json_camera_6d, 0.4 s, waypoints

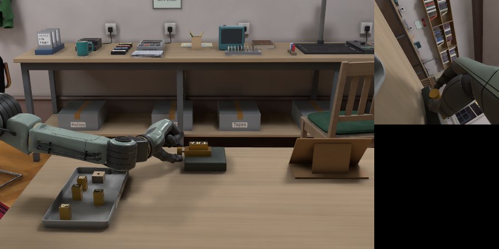R -26 76 1300, 63 44 64, 2 -83 55, 14, tips 20 33 148, 21 78 150, 8 54 75, -13 52 67. Base. Camera 550, -1 -94 -33
{"arm": {"position": [-0.026, 0.076, 1.300], "rotation": [-0.776, 0.339, 0.531, 0.016, -0.832, 0.554], "gripper": 0.014, "thumb": [0.020, 0.033, 0.148], "index": [0.021, 0.078, 0.150], "middle": [0.008, 0.054, 0.075], "ring": [-0.013, 0.052, 0.067]}, "base": [0.000, 0.000, 0.000]}

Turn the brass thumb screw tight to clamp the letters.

{"arm": {"position": [-0.025, 0.074, 1.300], "rotation": [-0.778, 0.481, 0.404, 0.020, -0.623, 0.782], "gripper": 0.020, "thumb": [0.020, 0.030, 0.148], "index": [0.021, 0.082, 0.150], "middle": [0.008, 0.054, 0.076], "ring": [-0.013, 0.052, 0.067]}, "base": [0.000, 0.000, 0.000]}
